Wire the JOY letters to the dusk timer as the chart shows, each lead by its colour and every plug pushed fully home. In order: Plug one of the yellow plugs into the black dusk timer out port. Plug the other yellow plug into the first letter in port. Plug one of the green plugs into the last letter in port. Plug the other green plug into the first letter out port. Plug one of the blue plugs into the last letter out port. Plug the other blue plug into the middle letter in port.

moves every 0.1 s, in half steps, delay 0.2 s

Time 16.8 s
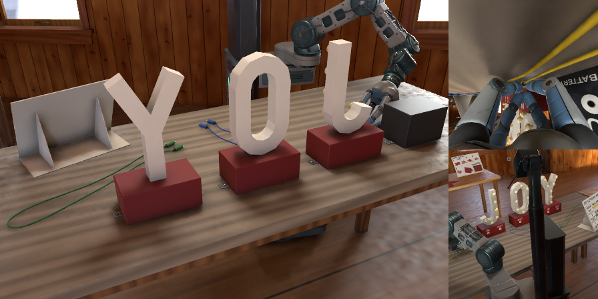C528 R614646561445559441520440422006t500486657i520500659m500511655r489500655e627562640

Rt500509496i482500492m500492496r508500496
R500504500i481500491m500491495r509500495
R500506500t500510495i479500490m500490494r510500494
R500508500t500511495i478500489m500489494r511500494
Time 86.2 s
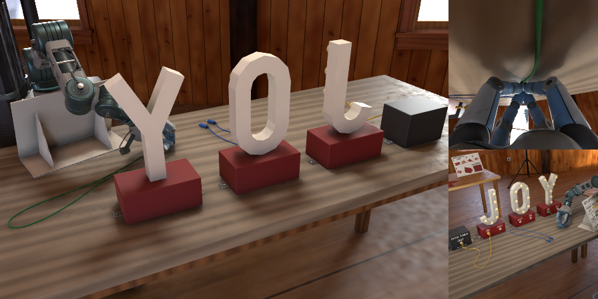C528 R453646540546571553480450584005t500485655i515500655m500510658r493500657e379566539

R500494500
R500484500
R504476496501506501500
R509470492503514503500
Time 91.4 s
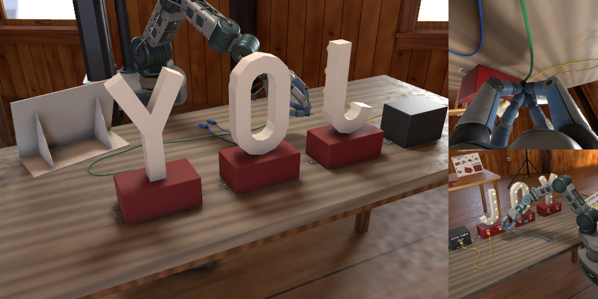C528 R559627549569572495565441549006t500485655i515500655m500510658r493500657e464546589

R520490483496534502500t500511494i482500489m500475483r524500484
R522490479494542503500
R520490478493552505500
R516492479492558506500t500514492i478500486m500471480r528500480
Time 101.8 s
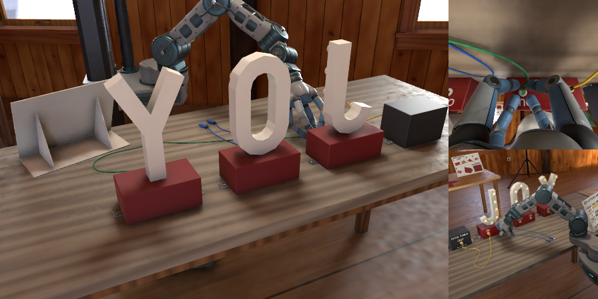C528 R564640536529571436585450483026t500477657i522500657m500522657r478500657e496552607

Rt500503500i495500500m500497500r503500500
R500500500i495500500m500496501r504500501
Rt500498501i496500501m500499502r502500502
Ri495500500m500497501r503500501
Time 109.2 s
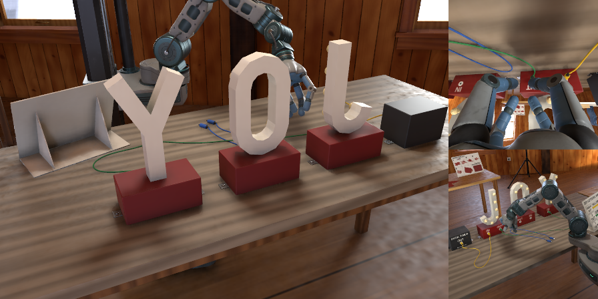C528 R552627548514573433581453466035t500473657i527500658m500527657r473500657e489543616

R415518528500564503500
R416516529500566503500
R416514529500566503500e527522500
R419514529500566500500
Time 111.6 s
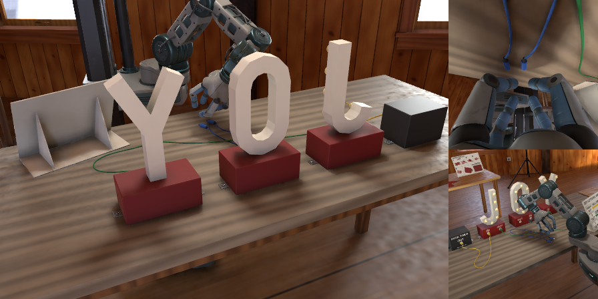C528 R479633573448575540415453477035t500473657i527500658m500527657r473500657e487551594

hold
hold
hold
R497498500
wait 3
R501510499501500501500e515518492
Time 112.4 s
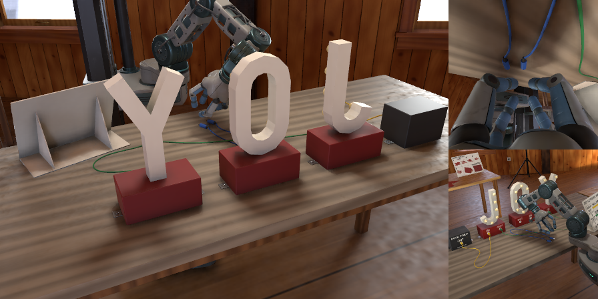C528 R479633573448575540415454476035t500473657i527500658m500527657r473500657e487551593

R499520499504502504500e528532485
R500526500505502507500e525530485
R500526500503500506500e516518488
R500524497503500503500e507518490
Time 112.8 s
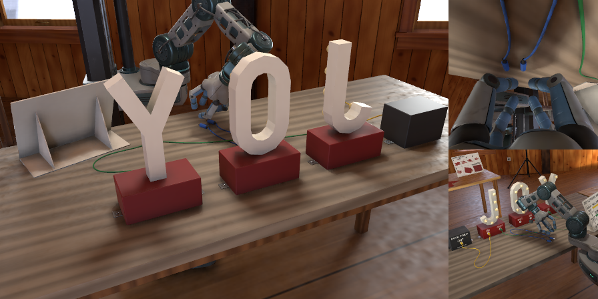C528 R479635573447574541415453476035t500473657i527500658m500527657r473500657e489554592

R501522496503500503500e504516490
R500522494e507506493
R500522497e510498501
R503520500500502500500e506496505
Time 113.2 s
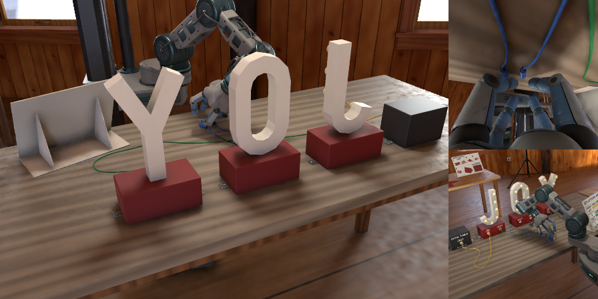C528 R478640573445571544417451475035t500473657i527500658m500527657r473500657e492558589

R501516499e503498503
R500514497e501498501
R500514500
R500508500
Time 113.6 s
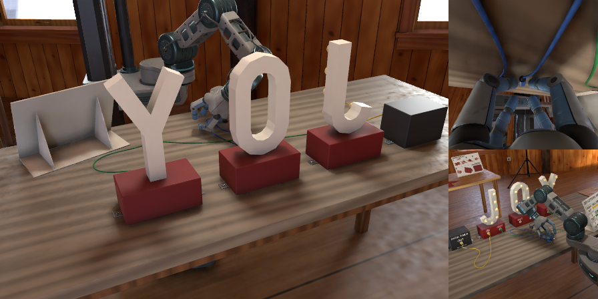C528 R478644573445570545417450476035t500473657i527500658m500527657r473500657e493559590

Rt500498501
Ri504500501
Rt500496501
Rt500496502i505500502
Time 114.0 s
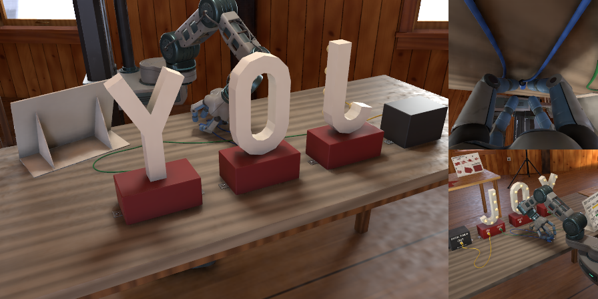C528 R479646573445571545417450476033t500476656i524500656m500527657r473500657e494559590

Rt500495502i506500502
R499506499
Rt500494502i507500502
R499506499499498501500t500500502i500500502m500496500r505500500
Rt500502501i499500501
Rt500502501i498500501m500496500r505500500
R499504499t500503501i498500501m500496500r505500500
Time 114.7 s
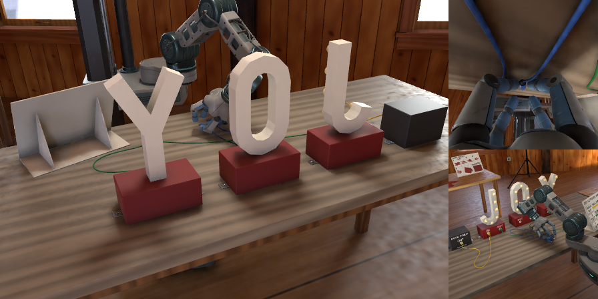C528 R479646573445571545416451476032t500476656i524500656m500527657r473500657e494558590

Rt500498501i503500501m500496500r505500500
Rm500496500r505500500
Rm500496500r505500500
Rm500496500r505500500
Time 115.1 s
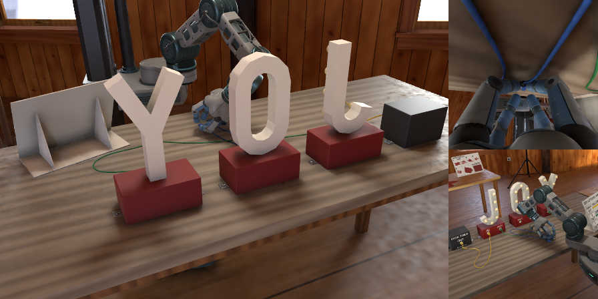C528 R479646572445571544417450476022t500480657i521500657m500521657r480500657e494559590

Rm500496500r505500500
Rm500496500r505500500
Rm500496500r505500500
Rm500496500r505500500
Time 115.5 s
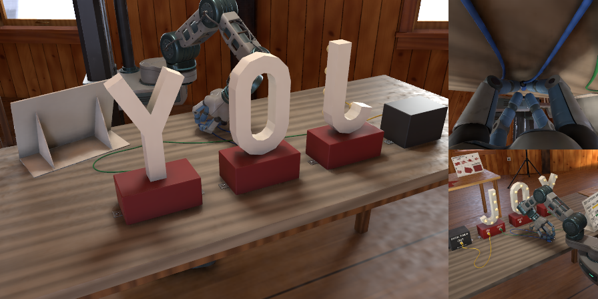C528 R479646572445571544417450475018t500480657i521500656m500517657r486500657e494559590

Rm500496500r505500500
Rm500495500
Rm500494500r504500499
Rm500493499
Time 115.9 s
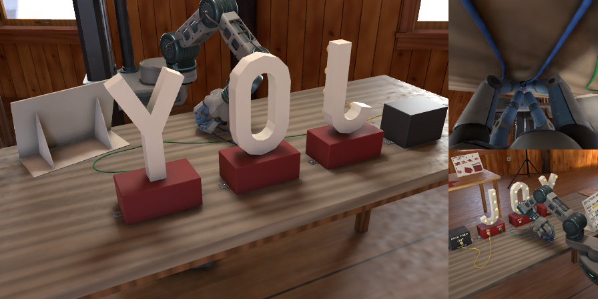C528 R479646572445571544417450475015t500480657i521500656m500514658r490500658e494559590

Rt500503499i495500498m500490494r511500494
Rt500515492i478500488m500473481r529500480
Rt500525484i464500475m500460465r542500464
Rt500525484i464500474m500459464r542500463
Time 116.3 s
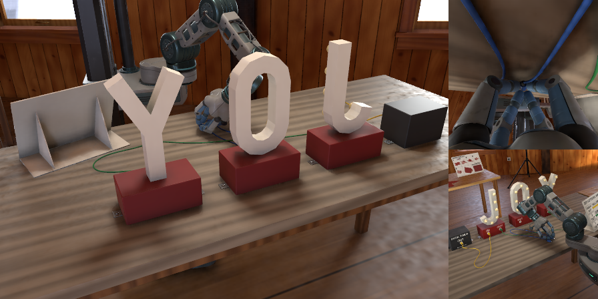C528 R479646572445571544417450475013t500480657i521500656m500512659r491500659e494559590

Rt500518490i472500482m500466474r534500473
Rt500514493i478500487m500471479r529500479
Rt500510495i483500490m500473482r526500481
Rt500511494i482500489m500472480r527500480
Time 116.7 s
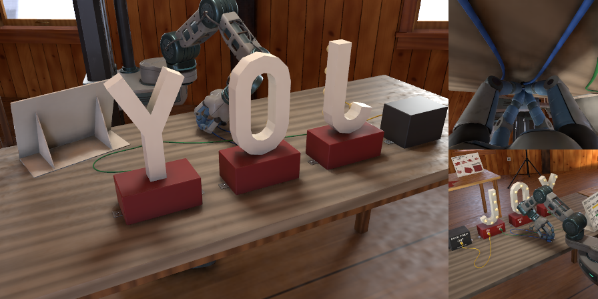C528 R478646572444571544417450475007t500484654i517500654m500510657r495500657e494559590

Rt500512493i481500488m500471479r528500479
R500500500t500513493i480500487m500470478r529500478
R500494500i479500487m500469478r530500477
R499486499t500514492i478500486m500468477r531500476
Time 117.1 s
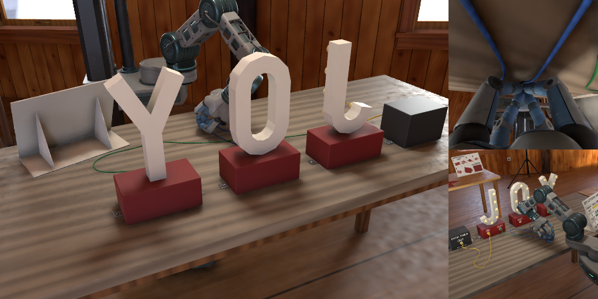C528 R478646572444571544417450475007t500485654i515500654m500511658r494500657e494559590

R494476492500492497500t500515492i477500485m500467476r532500475
R485470481497482494500t500510495i483500490m500474482r525500482
R474466466494468495500t500507497i487500493m500477486r522500486
R467462453493456493500r522500485
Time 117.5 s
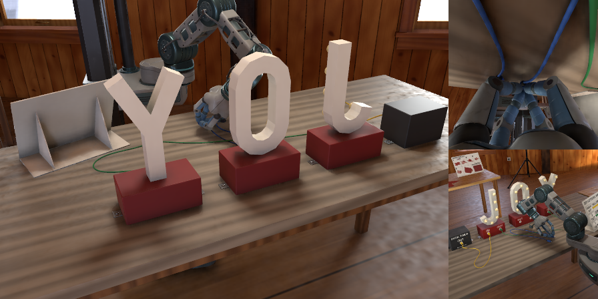C528 R478643572444571542417451474007t500485654i515500654m500510658r494500657e493557590

R460464442497444494500t500509495i485500491m500475483r524500483
R457466434498436496500t500512493i480500488m500470479r529500479
R460472428501434499500t500515491i476500484m500466475r532500474
R462476425504434501500t500518489i472500481m500463471r536500470
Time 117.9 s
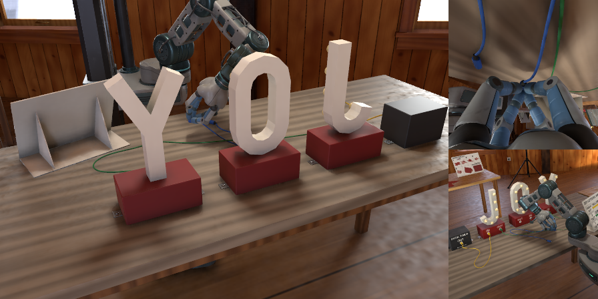C528 R470635560438576518429454447007t500484654i515500654m500511658r494500657e487551593

R464482421506434505500t500520487i469500477m500460466r538500466
R465484420506432505500i468500476m500459465r539500465
R465486417509432505500t500521486i468500475m500459464r539500464
R465486414509434505500t500522485i467500474m500458463r540500463
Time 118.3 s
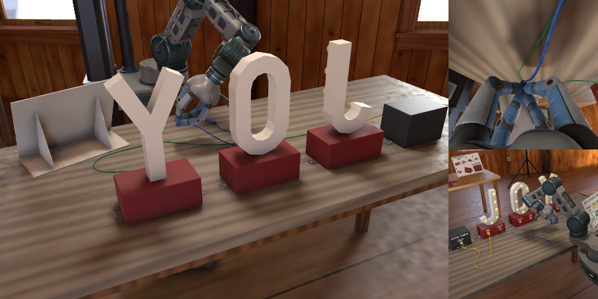C528 R462631543435575490461456419007t500485654i515500654m500511658r495500657e481546595

R465486411507434504500i466500473m500457462r540500462
R465486408506432503500
R463488407504432501500e416480494
R462490406504434501500
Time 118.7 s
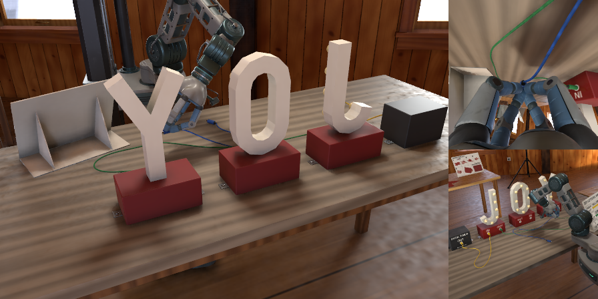C528 R455627524443575465505461408007t500485654i515500654m500510658r496500657e471541595

R460490407503434497500
R460490410501432493500
R458492416500432492500t500522485m500456460r534500467
R455496424498432490500
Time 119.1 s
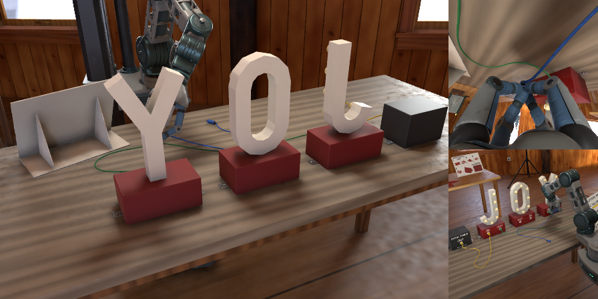C528 R448625504465576445547464420007t500485654i516500654m500511658r501500653e454538593

R457498437497432486500
R457498450495434485500
R459498462492442485500
R465500473490450488500t500520487i463500471r531500470
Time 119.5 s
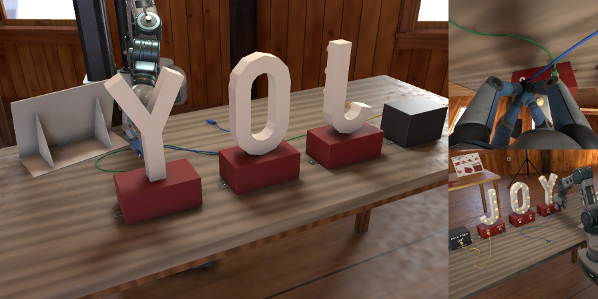C528 R440625489499577436576459450006t500486653i517500655m500511658r503500652e432536591

R474500484490462491500
R480498492493472493500
R490498499497484494500
R496500499t500519488i466500474m500458464r528500473
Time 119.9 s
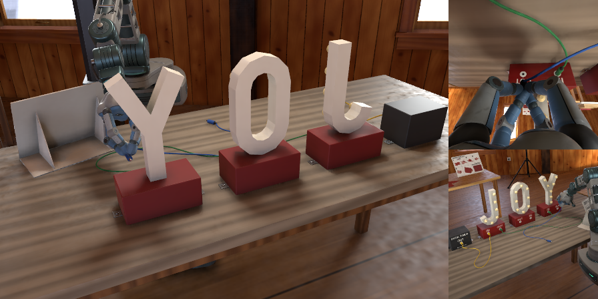C528 R435624484525572435585452479006t500487652i517500655m500511658r504500652e415539587

Rt500514492i472500481m500464472r522500481
Rt500512494i474500483m500466475r521500483
Rt500513493m500466474
Rt500511494i477500485m500468477r518500485
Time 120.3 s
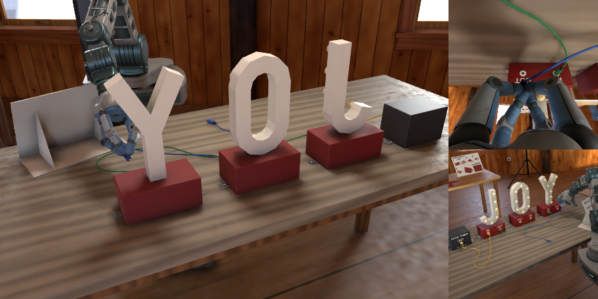C528 R434624483529571436585450483006t500486653i517500655m500512658r504500652e411540586

Rt500506498i485500492m500476485r511500492
hold
Rt500506497
R501506499t500496504i502500503m500494499r491500505
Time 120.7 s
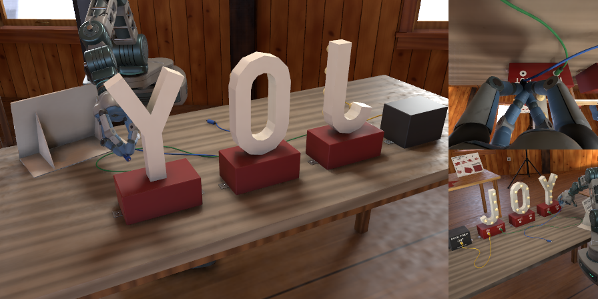C528 R434624483529571436585450483007t500486654i517500655m500512658r503500652e411540586

R504520496503504503500t500497504i501500503m500493499
R505532491506508503500t500499503i499500502r492500505
R504526493506506503500t500504501i496500501
R500510497501504501500t500506500i495500500
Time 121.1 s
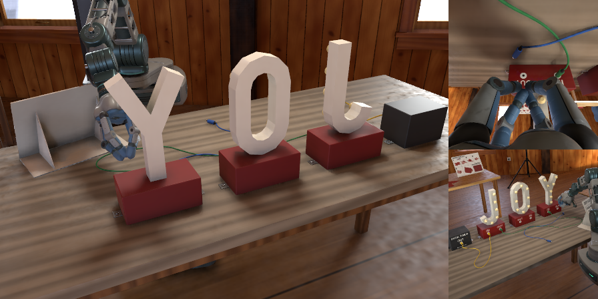C528 R434627483527572436585451481012t500483658i518500657m500514661r500500654e412541585

Rt500506499i494500499
Rt500508499i494500499
Rt500506498i496500499m500494496r494500502
R496506502500512500500t500491498i509500499m500510496r479500501
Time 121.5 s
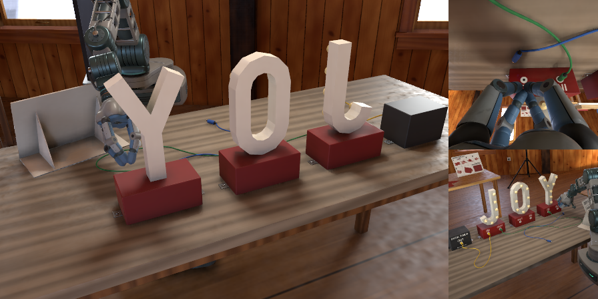C528 R434629482525573437585452478009t500485659i514500658m500514661r498500656e413542583

R492516503497532500500t500485498i514500499m500514496r475500501
R492524506497544500500t500488499m500512498
R492524506497544500500r490500501
R489524506497538500500t500499500
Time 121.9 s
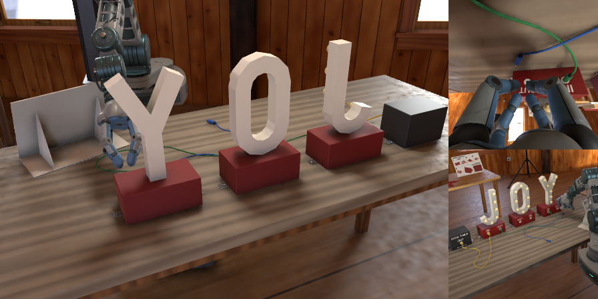C528 R433632482516573433581451467028t500475658i523500657m500523658r479500657e416541583

R492526506497532500500
R494526503497526500500
R496526502499522501500
R496524502499516501500
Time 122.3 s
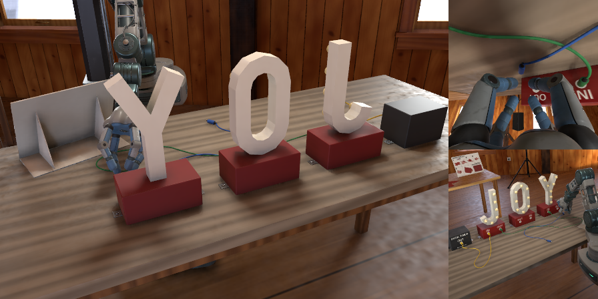C528 R431637483499571430569450448035t500473658i527500657m500527658r473500658e425541582

R499524501499510501500
R499524501500506500500
R501522501
R500518500
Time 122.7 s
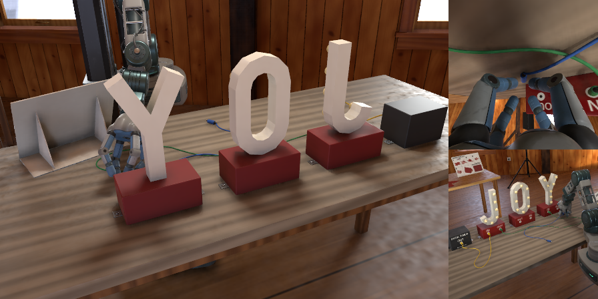C528 R430642484491571430564450442035t500473658i527500657m500527658r473500658e430544579

R500514500
R500510500
hold
hold
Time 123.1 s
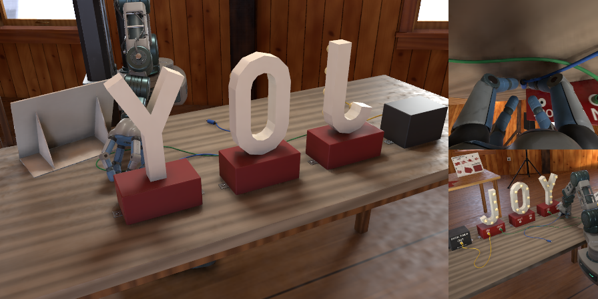C528 R430645484491570430563450441034t500474657i527500657m500527658r473500658e431545577

hold
Rt500498501i502500501
Rt500504501i496500501m500493500r507500500
Rt500511501i490500501m500487500r513500500
R500504500t500511501i489500501m500487500r513500500
Rt500501499i497500500m500497499r503500499
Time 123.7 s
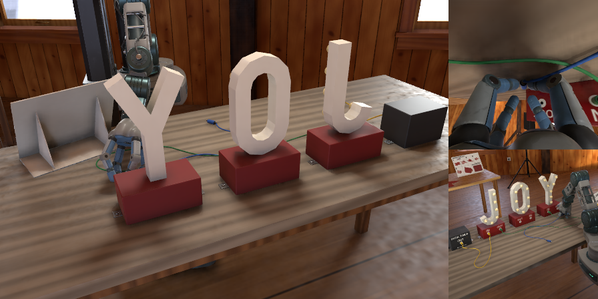C528 R430646484491571430563450441028t500477657i523500657m500524658r476500658e431546576

Rt500515492i479500489m500480489r520500489
Rt500527483i463500475m500466476r534500476
Rt500526486i465500477m500470480r530500480
Rt500519491i473500485m500481489r518500489
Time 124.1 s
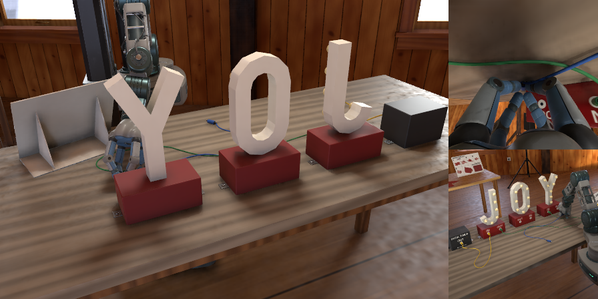C528 R430646484491571430563450441008t500483657i518500658m500510654r490500654e431546576

Rt500515493i476500487m500484491r516500491
Rr516500491
Ri476500487m500485491r515500491
Rt500512494i477500488m500486492r513500492
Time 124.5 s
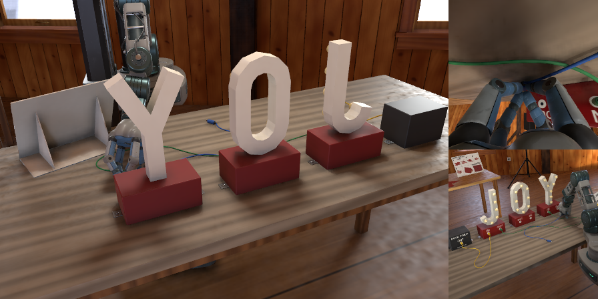C528 R430646484491571430563450441004t500486657i519500659m500509655r491500655e431546576

R501504501i478500489m500487493r512500493
R501506501t500511494i479500489m500488493
Rt500512494i478500488m500486492r513500492
R500506500t500514492i475500486m500483490r516500490
Rt500516491i472500484m500481488r519500488
Rt500518490i469500481m500478485r521500486
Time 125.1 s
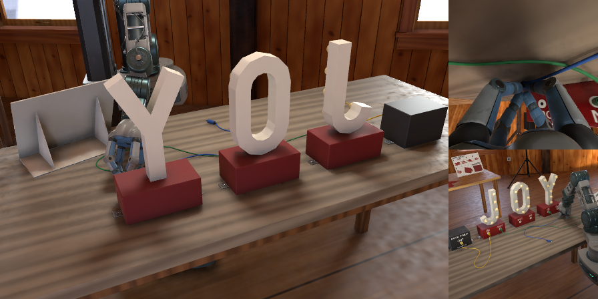C528 R430646484491570430563450441004t500486657i519500658m500509655r491500655e431546576

Rt500520489i467500479m500476483r524500484
Rt500521487i464500476m500473480r526500481
Rm500474481
Ri465500477
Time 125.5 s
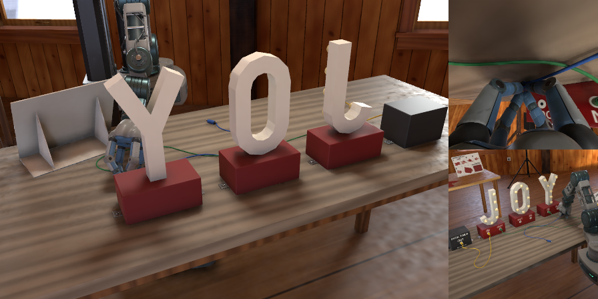C528 R430646484491571430563450441003t500487657i519500658m500509655r491500655e431546576

Rr525500482
R500498500
R499490501
R499480504500498500500t500518489i468500479m500477484r523500484
R497468506501494501500t500513494i476500487m500485491r515500491
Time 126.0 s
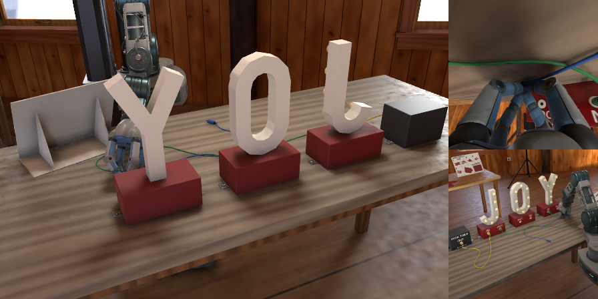C528 R430646484491571430563450441003t500487656i519500658m500509655r491500655e431546576

R497446506503486500500t500509496i481500491m500490495r509500495
R499430504503474497500i481500490m500490494
R504434498503460497500t500510495i479500489m500488493r511500494
R511448491501450499500t500512494i477500488m500486492r514500492
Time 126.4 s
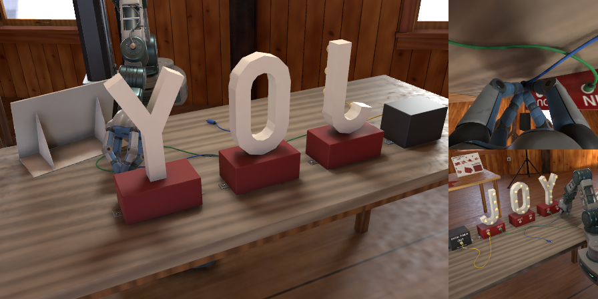C528 R430637485496572430568451445004t500487657i519500659m500509656r490500655e429542581

R514462491499450499500t500513493i475500486m500484490r516500490
R513470495497456500500t500515492i473500484m500482488r518500489
R510478498497466500500t500516491i471500482m500480486r520500487
R507484498496476499500t500517490i469500481m500478485r522500486
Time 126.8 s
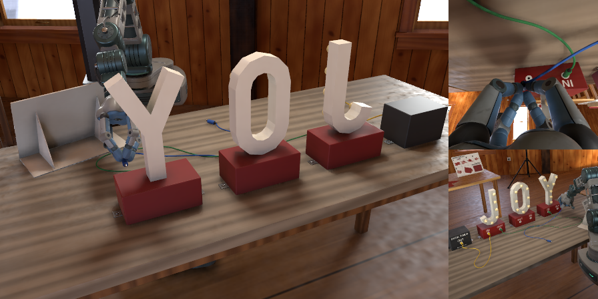C528 R432627484519572433581450470003t500487657i519500659m500509655r491500655e417539586

R501492499497486500500t500512493i476500487m500485491r514500491
Rt500507496i484500492m500493496r507500496
hold
R500498500500500497500m500492495
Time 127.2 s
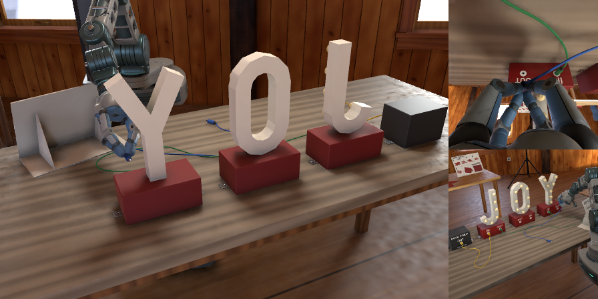C528 R434624484528571435585451483003t500487657i519500659m500509655r491500655e412540586

R500498500t500509496i482500491m500490495r509500495
Rr510500495
hold
hold
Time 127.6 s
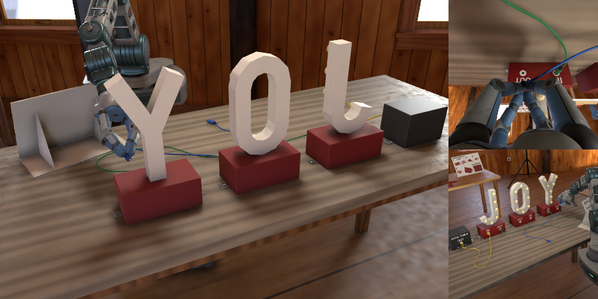C528 R434624484529570435585450483004t500486657i519500659m500510655r490500655e412540586

Rr509500495
hold
R500502500t500508496i483500492m500492495r508500495
R500512497500502500500i484500492
R503526494499506501500r508500496
R504540490501508501500
R505546488501508501500
